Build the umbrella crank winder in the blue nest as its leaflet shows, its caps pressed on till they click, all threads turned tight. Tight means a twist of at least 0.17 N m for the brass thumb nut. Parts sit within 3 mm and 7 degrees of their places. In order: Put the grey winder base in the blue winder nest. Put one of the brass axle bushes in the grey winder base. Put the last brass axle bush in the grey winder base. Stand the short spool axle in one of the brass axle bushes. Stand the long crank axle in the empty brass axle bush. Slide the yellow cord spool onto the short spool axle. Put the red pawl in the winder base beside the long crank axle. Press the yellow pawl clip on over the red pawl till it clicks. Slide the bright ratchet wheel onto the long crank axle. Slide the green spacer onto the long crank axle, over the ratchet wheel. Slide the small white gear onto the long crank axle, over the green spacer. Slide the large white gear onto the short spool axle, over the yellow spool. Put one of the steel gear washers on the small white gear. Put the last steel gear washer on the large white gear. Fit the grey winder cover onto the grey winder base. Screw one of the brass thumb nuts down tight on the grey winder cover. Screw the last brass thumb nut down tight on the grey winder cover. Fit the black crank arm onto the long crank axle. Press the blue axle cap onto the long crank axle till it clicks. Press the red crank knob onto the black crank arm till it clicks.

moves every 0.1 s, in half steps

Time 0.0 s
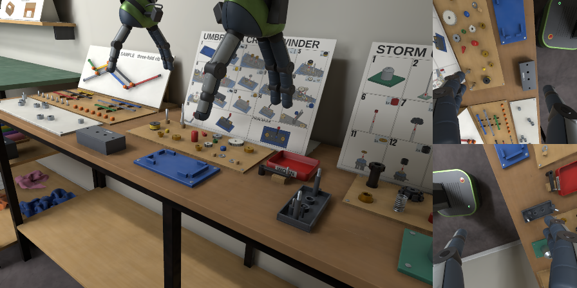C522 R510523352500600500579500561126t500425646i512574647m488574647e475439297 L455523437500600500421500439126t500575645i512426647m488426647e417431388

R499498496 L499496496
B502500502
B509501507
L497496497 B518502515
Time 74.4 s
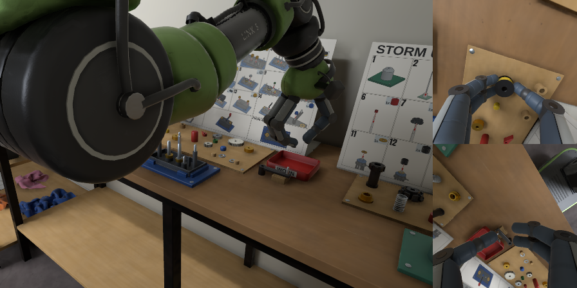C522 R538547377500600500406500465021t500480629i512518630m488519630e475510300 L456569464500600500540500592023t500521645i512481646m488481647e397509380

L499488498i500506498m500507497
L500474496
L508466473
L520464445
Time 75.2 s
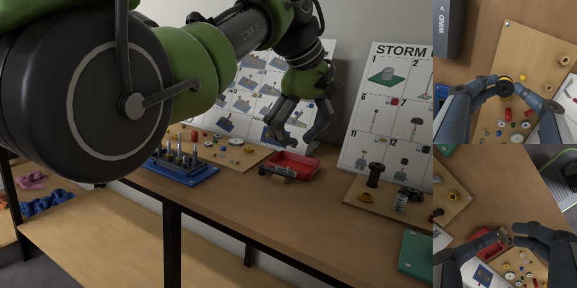C522 R538547377500600500406500465021t500480629i512518630m488519630e475510300 L464559445500600501540500592023t500521645i512481646m488481646e392510372

L541468386
L541468386
L541468386497500499500
L539466386
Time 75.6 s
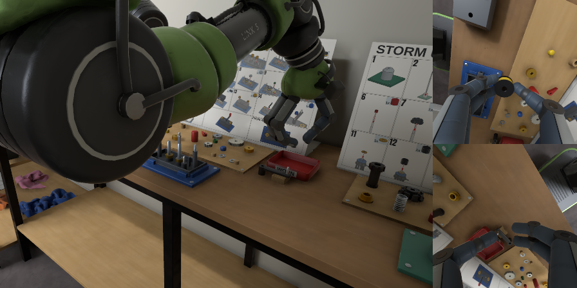C522 R538547377500600500406500465021t500480629i512518630m488519630e475510300 L471554425500600501540499592023t500521645i512481646m488481646e389510369

L538468389
L535470397
L527476418
L521482443
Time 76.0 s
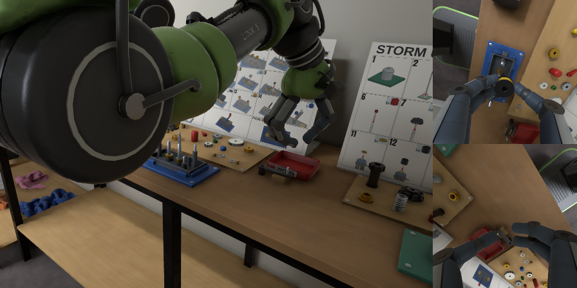C522 R538547377500600500406500465021t500480629i512518630m488519630e475510300 L477549408500600500540500592023t500521645i512481646m488481646e388510368

L510492469
hold
hold
hold
L492512501501500502500
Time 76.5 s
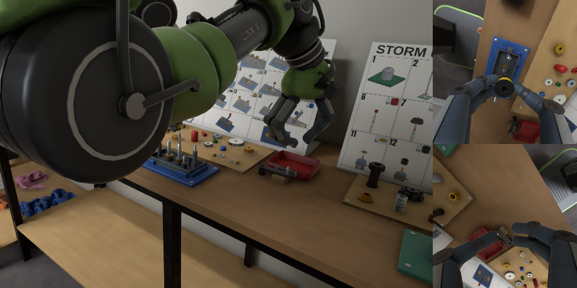C522 R538547377500600500406500465021t500480629i512518630m488519630e475510300 L478548406500600500540500592023t500521645i512481646m488481646e389510369

L486524502502500504500
L482532504504500505500
L484530503504500505500
L489524500
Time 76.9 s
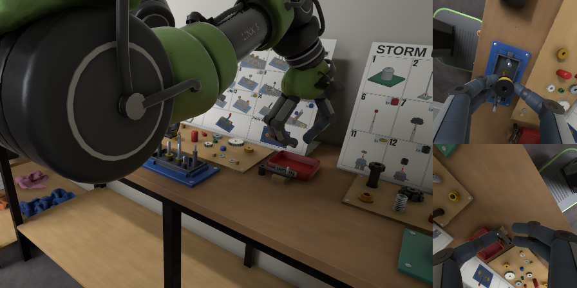C522 R538547377500600500406500465021t500480629i512518630m488519630e475510300 L476553406497600501540500592023t500521645i512481646m488481646e387510368

L496518500
L497514499
L497512499
L497508499
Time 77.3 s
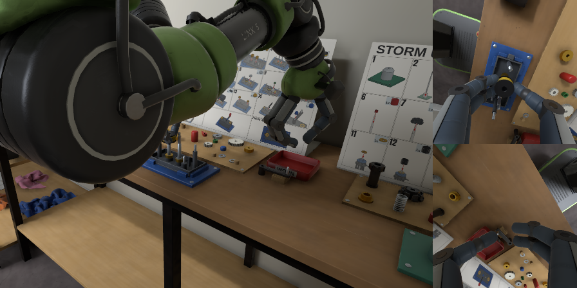C522 R538547377500600500406500465021t500480629i512518630m488519630e475510300 L475556406497600502540500592023t500521645i512481646m488481646e387510368

hold
hold
hold
L499510498
L499520498
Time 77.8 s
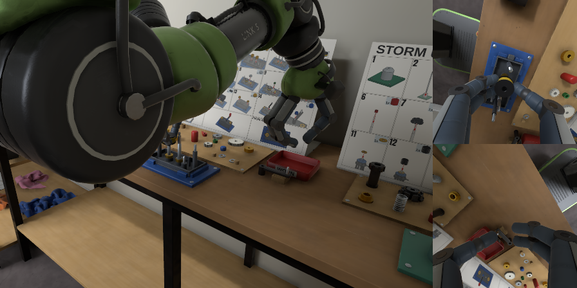C522 R538547377500600500406500465021t500480629i512518630m488519630e475510300 L475557406497600502540499592023t500521645i512481646m488481646e387510368

L500532500
L498534501
L498530501
L497520499
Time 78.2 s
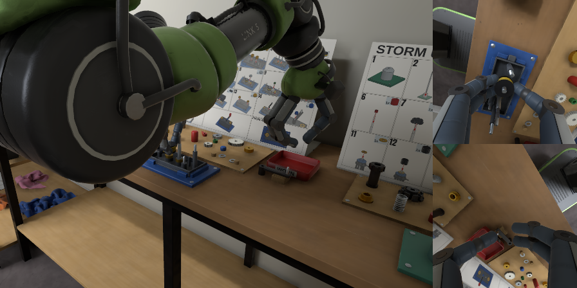C522 R538547377500600500406500465021t500480629i512518630m488519630e475510300 L475563406497600502540500592023t500521645i512481646m488481646e386510368

L499510498
hold
hold
hold
Lt500496498i500503499m500503499
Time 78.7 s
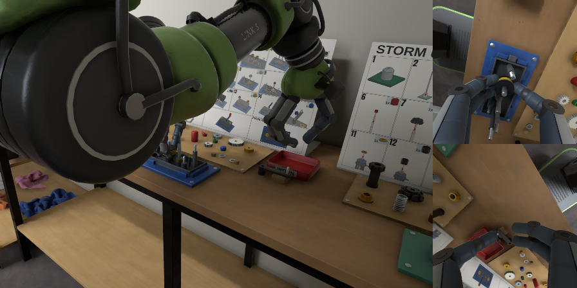C522 R538547377500600500406500465021t500480629i512518630m488519630e475510300 L475564406497600502540500592023t500521645i512481646m488481646e386510368

Lt500499500i500501500m500501500
Lt500502500i500498500m500499500
Lt500503500i500497500m500497500
Lt500503500i500496500m500496500
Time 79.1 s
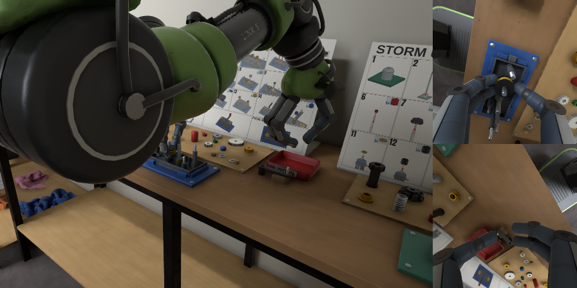C522 R538547377500600500406500465021t500480629i512518630m488519630e475510300 L475564406497600502540500592028t500524645i512479646m488479647e386510368

hold
Li500497500m500497500
Lt500501500
hold
Li500499500
R493502510
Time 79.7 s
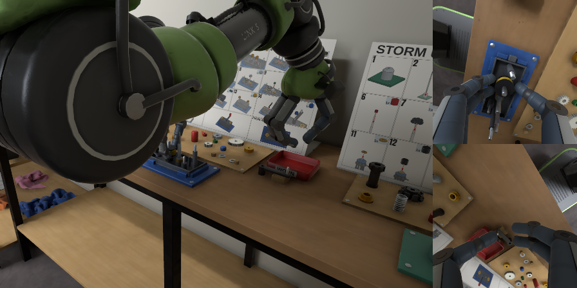C522 R538547377500600500406500465021t500480629i512518630m488519630e475510300 L475564406497600502540500592033t500526645i512476647m488475647e386510368

R485504524
R469510549 L500490500
R454516575 L500476500
R443520598 L500454500
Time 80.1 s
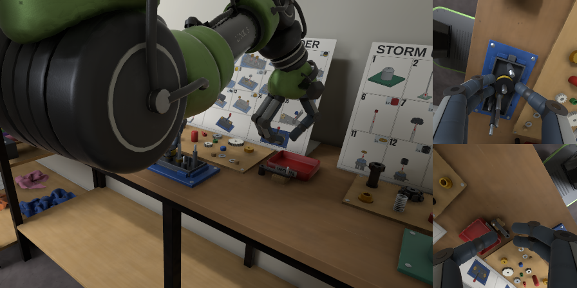C522 R533550386500600500406500465021t500480629i512518630m488519630e477510304 L475562406497600502540499592033t500526645i512475647m488475647e386510368

R437524609 L498436501500496500500
R433524615501502502500 L483434516499490498500
R431524616 L459444545499484498500
R431524616 L436462572499482498500
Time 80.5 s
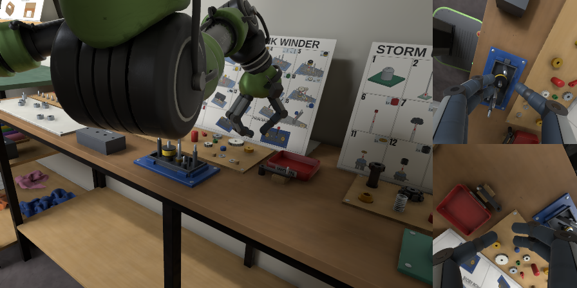C522 R521554407500600499406500466021t500480629i512518630m488519630e482510316 L472551411498600501534499594033t500526645i512475647m488475647e386510368

R430524614 L420476592499480498500
R430524614 L415486599499480498500
R432524613502502499500 L412490602499480498500
R433524615 L413490600499480498500
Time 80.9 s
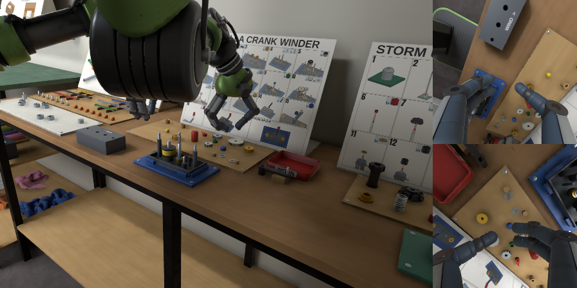C522 R509559427500600499406500467021t500480629i512518630m488519630e482506333 L457549429499600500522501597033t500526645i512475647m488475647e383510365

R433524615 L416490596502482499500
R434522612 L427492583502484499500
R437520609 L444494562502488499500
R445518592 L464496538502492499500
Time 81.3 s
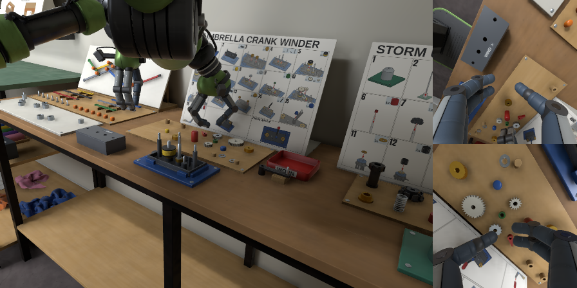C522 R498563447500600499406500467021t500480629i512518630m488519630e480497353 L445548442500600499513500599033t500526645i512475647m488475647e384510364

R456512570
R473508543 L495498504
hold
L501498497
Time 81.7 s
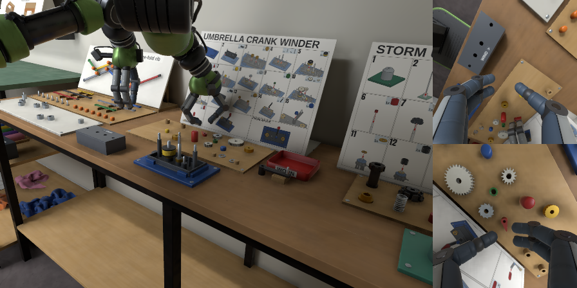C522 R493565455500600500406500467021t500480629i512518630m488519630e478490364 L444548444500600500512500599033t500526645i512475647m488475647e384510364

R499498498
hold
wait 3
L503498497
hold
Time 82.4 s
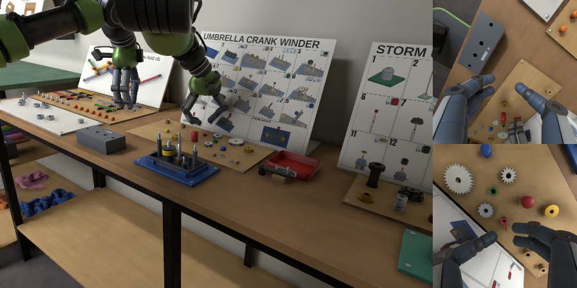C522 R493565455500600500406500467021t500480629i512518630m488519630e478490364 L444548444500600500512500599033t500526645i512475647m488475647e384510364

hold
hold
Lt500501500i500499500m500499500
Lt500508503i500493502m500493502
Lt500522505i500477504m500477504
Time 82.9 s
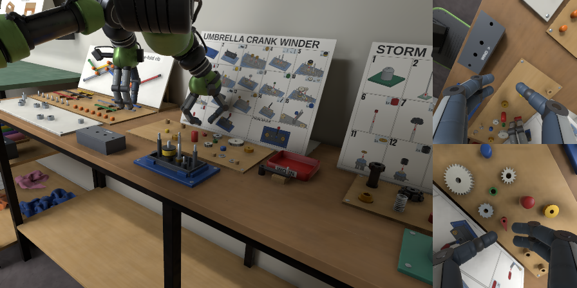C522 R493565455500600500406500467021t500480629i512518630m488519630e478490364 L444548444500600500512500599041t500530647i512472648m488472648e384510364

Lt500539502i500463502m500464502
Lt500539498i500463499m500463499
Li500473496m500473496
Lt500515496i500483496m500483496
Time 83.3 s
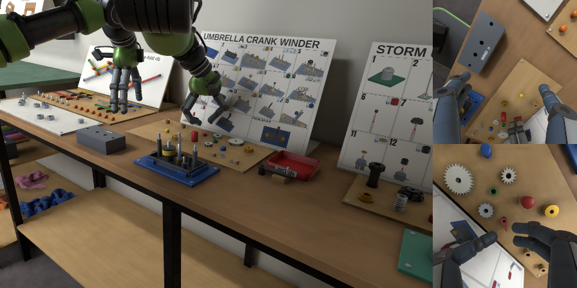C522 R493565455500600500406500467021t500480629i512518630m488519630e478490364 L444548444500600500512500599121t500570647i512432648m488433648e384510364

Lm500491498
hold
R501500497 Lt500496500i500504500m500504500
R501512497 Lt500488500i500512500m500512500
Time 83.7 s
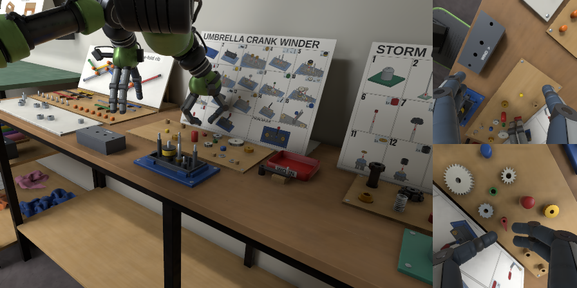C522 R493565455500600500406500467021t500480629i512518630m488519630e478490364 L444548444500600500512500599126t500572646i512429647m488429647e384510364

R500526496500502500500 Lt500488500i500512500
R500536496 Lt500489500i500511500m500510500
R498538496e500492515 Lt500489500i500511500m500511500
R499532498 Lt500488500i500512500m500511500
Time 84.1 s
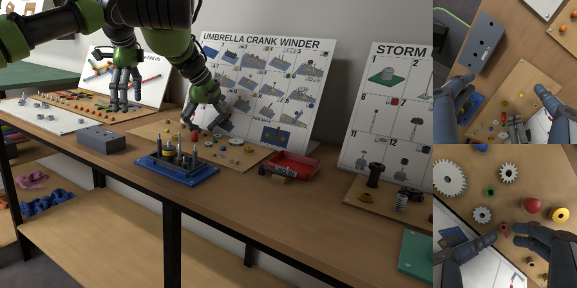C522 R493571454500600500405500468021t500480629i512518630m488519630e478488366 L444548444500600500512500599096t500557646i512444647m488444647e384510364

R499522498 Lt500489500i500511500m500511500
R499510498 Lt500489498i500511498m500511499
Lt500489493i500512493m500511495
R500500496 Lt500488488i500512488m500512490
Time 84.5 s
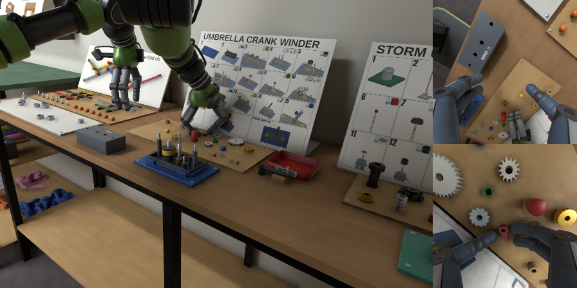C522 R493573455500600500405500468021t500480629i512518630m488519630e477488368 L444547444500600500512500599067t500543642i512459643m488458644e384511365

Lt500487486i500512486m500513485
Rt500500501 Lt500488490i500511490m500511488
Lt500489494i500511495m500510493
Lt500490498i500510498m500510498
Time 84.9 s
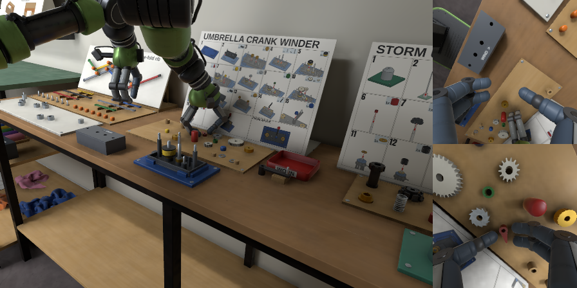C522 R493573455500600500405500468021t500481629i512518630m488519630e477488368 L444548444500600500512500599039t500528630i512473631m488472631e384511365

Lt500488499i500512499m500513499
Lt500498499i500501499m500501499
Lt500499500i500501500m500501500
Lt500499500i500500501m500501500
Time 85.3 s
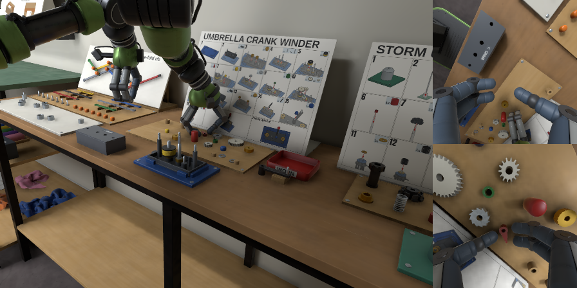C522 R493573455500600500405500468021t500481629i512518630m488519630e477488367 L444548444500600500512500599028t500523629i512478630m488477630e384511365

Lt500496499i500503499m500504499
Lt500499500i500501500m500501500
Rt500499501 Li500501500
Lt500498500i500502500m500501500
R500500496 Lt500497500i500503500m500503500
Lt500499500i500501500m500501500
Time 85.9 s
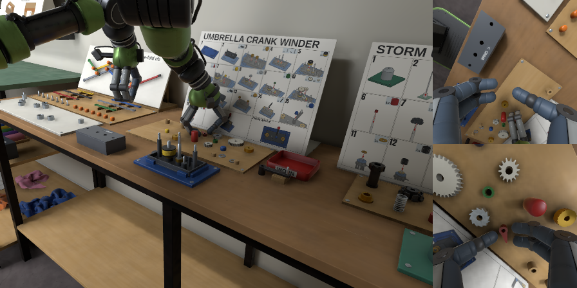C522 R493573454500600500405500468021t500481629i512518630m488519630e477488367 L444548444500600500512500599020t500518629i512482630m488481630e384511365

Lt500497499i500502499m500503499
Lt500500501i500501500m500500501
Lt500498499i500502499m500502499
Lt500500501i500501501m500501501
Rt500504500i500496500m500496500 Lt500498500i500501500m500501500
Rt500505500i500495500 Lt500500501i500500501m500501501
Rt500505500m500495500 Lm500501500
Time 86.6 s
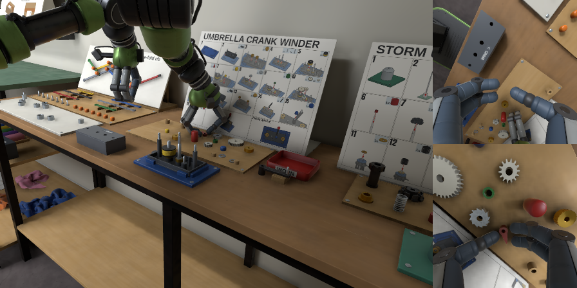C522 R493573454500600500405500468014t500484629i512515630m488516630e478488367 L444548444500600500512500599016t500517629i512483630m488483631e384511365

Rt500505500i500495500m500495500
Rt500505500i500495500m500496500 Lt500501500
Ri500495500m500495500
R501500497t500500501i500500501m500495500
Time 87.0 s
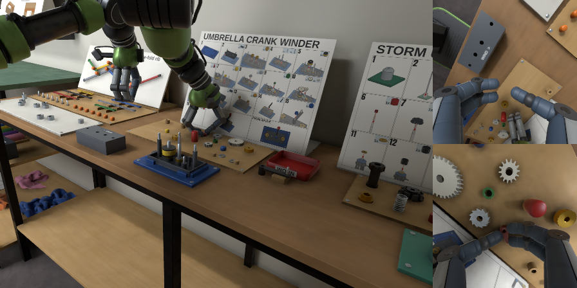C522 R493573454500600500405500468006t500488629i512511631m488511630e478488367 L444548444500600500512500599017t500518629i512483631m488483631e384511365

Rt500499500m500495500
Rt500501500i500498499m500500499
Rt500503498i500496498m500500499
R501498497t500505498i500495497m500500499
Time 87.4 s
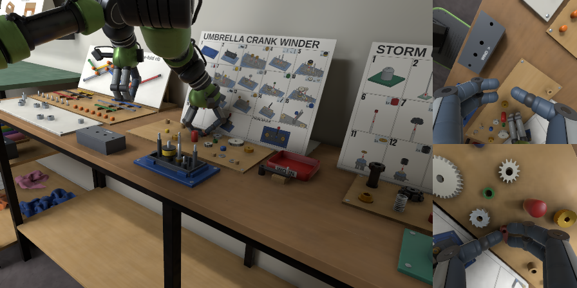C522 R493573454500600500405500468005t500488629i512512631m488510630e478488367 L444548444500600500512500599017t500518629i512483631m488483631e384511365

R501488497t500504498
R500472496501502502500
R499448494501506502500
R499434483500512500500m500498499
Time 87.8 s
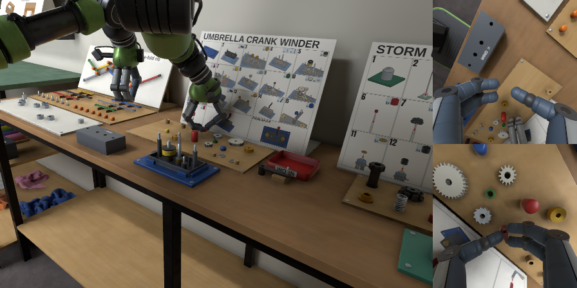C522 R493568454500600500405500470005t500489629i512511631m488510630e478490365 L444548444500600500512500599017t500518629i512483631m488483631e384511365

R497442453500516500500
R493462420500520500500
R492484394500520500500
R492498383498522501500
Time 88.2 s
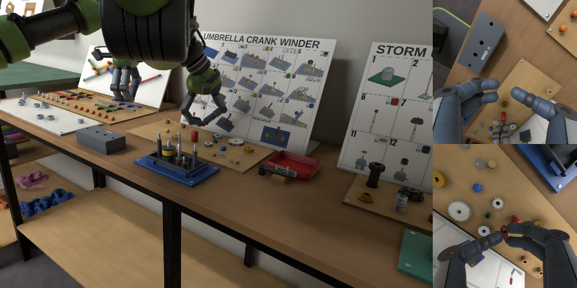C522 R492562441500600501402500481004t500489629i512511631m488510630e477498353 L444548444500600500512500599017t500518629i512483631m488483631e384511365

R492522394498522501500
R493542411498522501500
R496552443497518499500
R499550468499514498500
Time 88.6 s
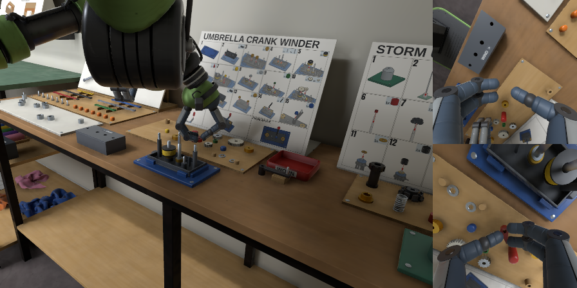C522 R491568427500600500400500493004t500489629i512511631m488510630e477505340 L444547444500600500512500599017t500518629i512483631m488483631e384511365

R499538487
R500524496500504500500
R499512498
R499506498
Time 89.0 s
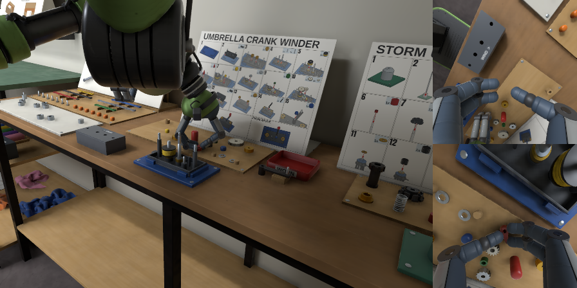C522 R491573426500600500400500496004t500489629i512511631m488510630e477505340 L444548444500600500512500599017t500518629i512483631m488483631e384511365

R499504498
hold
hold
hold
Rt500501500i500498499m500499500
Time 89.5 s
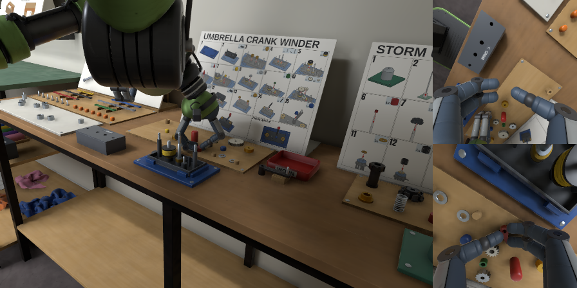C522 R491573426500600500400500496004t500489629i512511631m488510630e477505340 L444548444500600500512500599017t500518629i512483631m488483631e384511365

Rt500501500i500499500m500499500
Rt500498500i500502500m500502500
Rt500497500i500503500m500503500
Rt500496500i500504500m500505500
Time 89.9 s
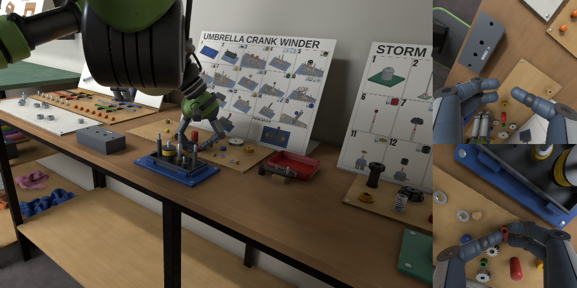C522 R491573426500600500400500496008t500487629i512513631m488511630e477505340 L444548444500600500512500599017t500518629i512483631m488483631e384511365

Rt500494500i500506500m500507500
Rt500494500
Rt500494500
hold
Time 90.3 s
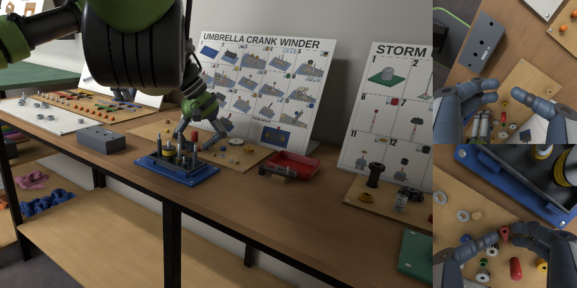C522 R491573426500600500400500496020t500481629i512518631m488518630e477505340 L444548444500600500512500599017t500518629i512483631m488483631e384511365

Rt500497501
Rt500498501
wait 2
Rt500499501
Rt500500501
R501498497
R501492497500498500500
R501480497500496500500
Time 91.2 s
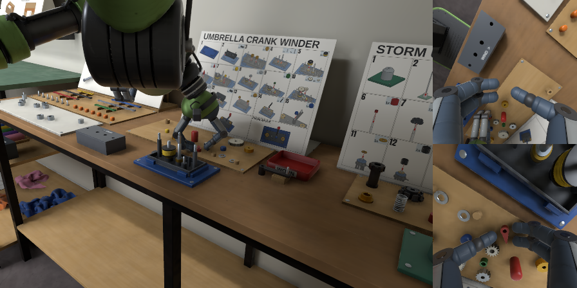C522 R491573426500600500400500496022t500479630i512519631m488518630e477505340 L444548444500600500512500599017t500518629i512483631m488483631e384511365

R501474497500486500500t500501500
R502476495500474500500
R501482493500462500500
R503486492500458500500
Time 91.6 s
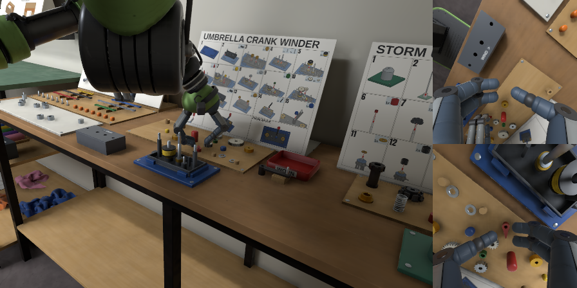C522 R492569425500600500402500482022t500480630i512519631m488518630e477506336 L444548444500600500512500599017t500518629i512483631m488483631e384511365

R503488492500456500500
R503488492500456500500
R503488492502456499500
R501488493502456499500
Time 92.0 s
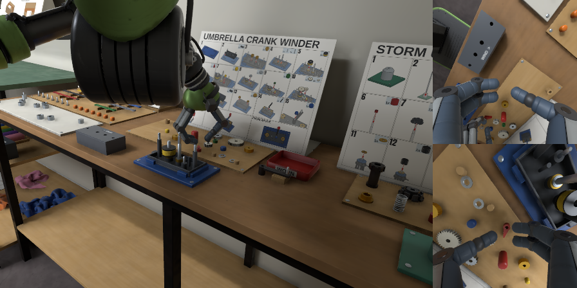C522 R492567424500600500410500457022t500480630i512519631m488518630e478508331 L444548444500600500512500599017t500518629i512483631m488483631e384511365

R501488493500456500500
R501488493500456500500
R504488494501458502500
R504488494501462502500
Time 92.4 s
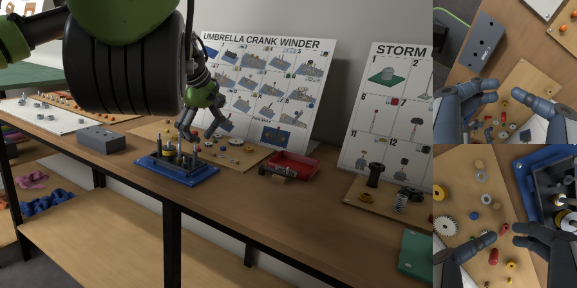C522 R492565424500600499424500435022t500480630i512519631m488518630e479509326 L444548444500600500512500599017t500518629i512483631m488483631e384511365

R502490495500470500500
R500494496502482499500
hold
hold
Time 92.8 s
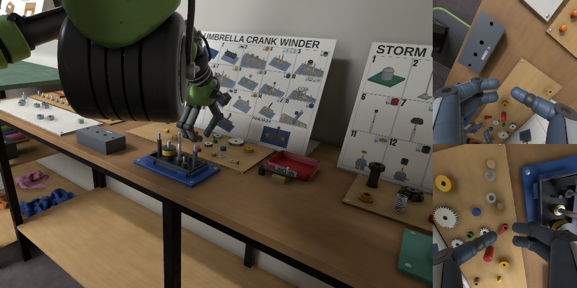C522 R493564423500600500434500425022t500480630i512519631m488518630e479509323 L444548444500600500512500599017t500518629i512483631m488483631e384511365

hold
R499502498500504500500t500501499i500499499
R499508498500508500500t500503499i500498499m500499500
R497510499500510500500t500502500
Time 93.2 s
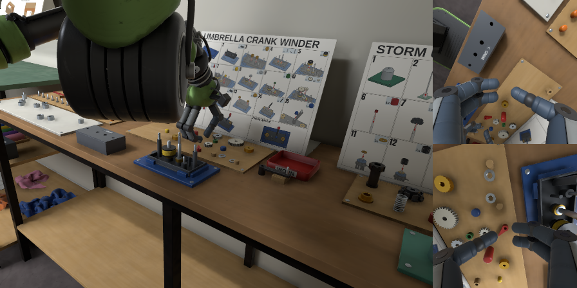C522 R493565423500600500432500426020t500481629i512518631m488518630e479509324 L444548444500600500512500599017t500518629i512483631m488483631e384511365

R497512499500510500500t500502499
R497512499500510500500t500500501i500500501
R499512498500508500500t500501500i500499500m500499500
R499516498500506500500
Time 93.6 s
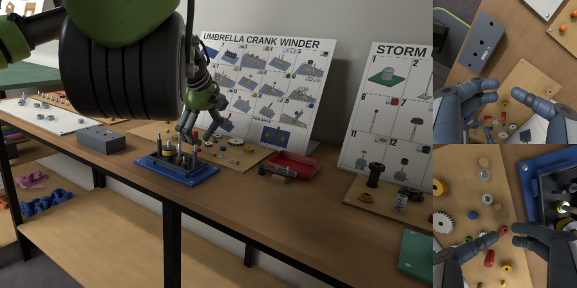C522 R492567423500600500428500430018t500482630i512517631m488517630e479509324 L444548444500600500512500599017t500518629i512483631m488483631e384511365

R499522498
R499524498
R499522498
R499516498
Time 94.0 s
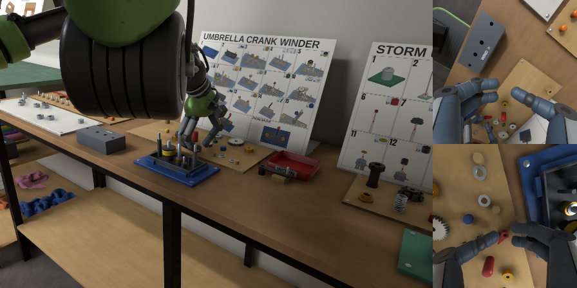C522 R492571423500600500427500431017t500483629i512517630m488517630e479509325 L444548444500600500512500599017t500518629i512483631m488483631e384511365

hold
hold
hold
R499498498t500504500i500496500m500496500
Rt500505500i500495500
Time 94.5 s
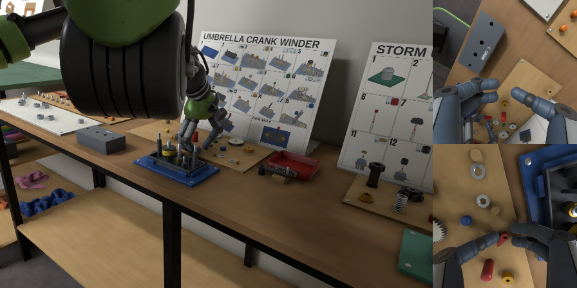C522 R492572423500600500427500431015t500484629i512516630m488516630e479509325 L444548444500600500512500599017t500518629i512483631m488483631e384511365

Rt500505500i500495500m500495500
Rt500505500i500495500m500495500
Rt500505500i500495500m500495500
Rt500505500i500495500m500495500
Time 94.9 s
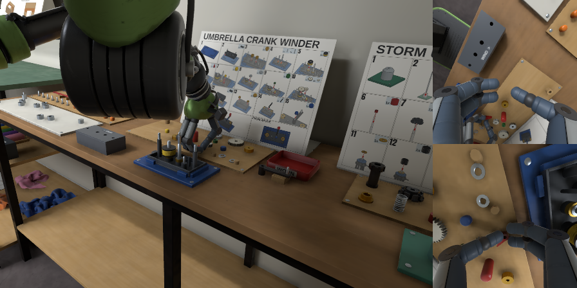C522 R492572423500600500427500431004t500490630i512510631m488511631e479509325 L444548444500600500512500599017t500518629i512483631m488483631e384511365

Rt500499500i500495500m500501500
Rt500501499i500500499m500499499
Rt500503498i500500499m500497498
Rt500505498i500499499m500496498
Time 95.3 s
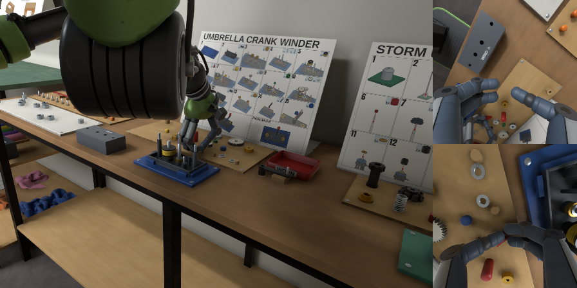C522 R492572423500600500427500431001t500491629i512507630m488511631e479509325 L444548444500600500512500599017t500518629i512483631m488483631e384511365

R499496498t500503499i500499500
R499484498
R499468498
R500442500500496500500t500503498
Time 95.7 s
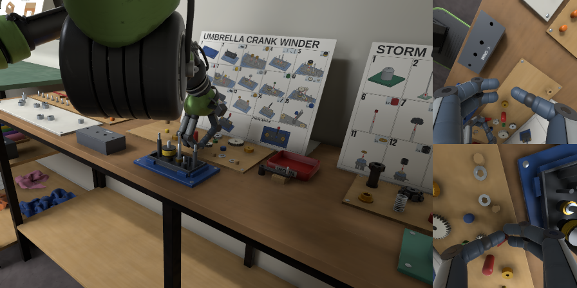C522 R492569423500600500427500431000t500491629i512506630m488511631e479509325 L444548444500600500512500599017t500518629i512483631m488483631e384511365

R499420498500494500500
R499404498500490500500
R500398496500490500500
R497398488500490500500t500504498i500499499m500495498
